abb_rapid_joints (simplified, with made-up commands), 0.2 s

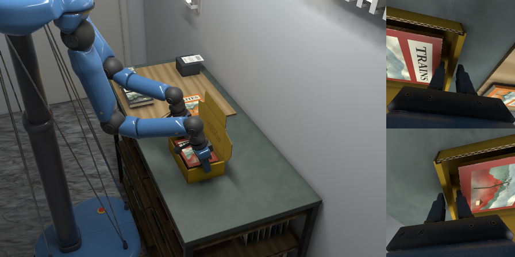R joints 32 8 94 7 -90 -31, 477 -436 66, 24 -1 -97, 0 100 -1, 27. L joints -51 33 57 -11 -82 52, 477 -205 66, 23 2 -97, 0 100 2, 28. Torso joints 845. Base. Camera -40 -1600 1189, 30 75 -59, 93 -36 1
T_ROB_R: MoveAbsJ [32.2,7.8,94.2,6.7,-89.8,-31.4], v10, fine, tool0;
T_ROB_R: g_MoveTo 27.1;
T_ROB_L: MoveAbsJ [-50.9,32.6,57.1,-11.2,-81.8,51.7], v10, fine, tool0;
T_ROB_L: g_MoveTo 27.5;
Set_torso [844.9];
Set_base [0.0,0.0,0.0];

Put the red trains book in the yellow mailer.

T_ROB_R: MoveAbsJ [32.1,7.4,88.6,7.2,-84.1,-32.0], v200, fine, tool0;
T_ROB_R: g_MoveTo 29.0;
T_ROB_L: MoveAbsJ [-51.0,33.9,49.0,-11.1,-74.2,53.1], v200, fine, tool0;
T_ROB_L: g_MoveTo 29.4;
Set_base [0.1,-0.2,0.0];
